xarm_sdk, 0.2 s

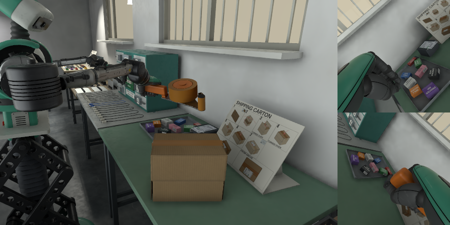R 450 -215 327, 23 21 -95, 71 64 31, 0, tips 40 70 99, 20 36 77, 6 34 77, -7 30 76, -18 28 75. L 490 270 314, 37 -19 -91, -82 38 -42, 0, tips 15 -41 124, 21 -51 126, 4 -49 125, -12 -51 122, -28 -90 109. Base. Camera 85 -1059 574, 45 83 -31, 88 -47 1
right.set_servo_cartesian([450.5, -215.2, 326.9, 161.7, -0.2, 132.1])
right.set_gripper_position(0)
right.move_thumb(40.4, 69.8, 99.5)
right.move_index(19.7, 35.7, 77.4)
right.move_middle(6.0, 34.4, 76.8)
right.move_ring(-7.5, 30.0, 76.0)
right.move_little(-18.0, 28.4, 74.8)
left.set_servo_cartesian([489.8, 269.9, 313.8, -155.3, -0.9, -115.1])
left.set_gripper_position(0)
left.move_thumb(14.6, -40.9, 123.8)
left.move_index(21.0, -51.0, 125.7)
left.move_middle(3.6, -49.2, 124.8)
left.move_ring(-12.1, -51.0, 121.7)
left.move_little(-27.8, -90.2, 108.9)
base.move(0.0, 0.0, 0.0)

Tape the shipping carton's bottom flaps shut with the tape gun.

right.set_servo_cartesian([449.6, -217.4, 328.3, 161.8, 0.7, 132.1])
right.move_thumb(37.0, 87.9, 82.0)
right.move_index(19.6, 34.3, 70.9)
right.move_middle(5.8, 34.7, 70.3)
right.move_ring(-7.5, 30.5, 70.7)
right.move_little(-16.0, 27.8, 68.9)
left.set_servo_cartesian([488.7, 268.2, 314.8, -155.2, -0.7, -115.1])
left.move_thumb(15.0, -44.1, 122.8)
left.move_index(20.9, -47.6, 124.5)
left.move_middle(3.7, -48.7, 124.6)
left.move_ring(-12.1, -50.9, 121.7)
left.move_little(-27.5, -90.4, 109.0)
base.move(3.8, 27.7, 0.0)
